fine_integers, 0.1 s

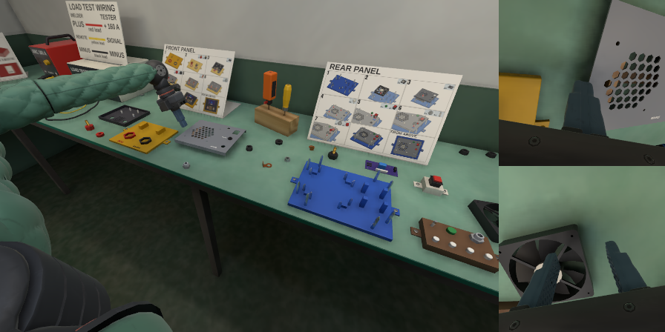R 763 -470 70, 0 0 -100, 18 -98 0, 54. L 719 633 49, 2 -37 -93, 4 -93 37, 0. Base. Head 26 39. Camera 136 39 471, 69 34 -64, 44 -90 0
76317,-47000,7036,31244,2874,-41,5373,71926,63322,4860,27587,570,146,0,0,0,0,4572,6858

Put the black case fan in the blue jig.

76221,-46839,7130,31244,2875,-47,5373,71932,63331,4831,27585,569,143,18,2,0,-1,4572,6858
